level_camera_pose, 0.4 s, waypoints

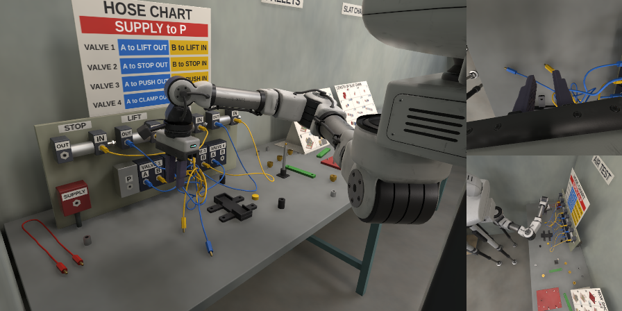R -140 334 677, -9 99 -5, -76 -4 65, 27. Base. Camera 504, 1 36 93, 100 -2 0
R465583419491599495424496565027 B500500500

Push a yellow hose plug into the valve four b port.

R468600423500600508403498524027
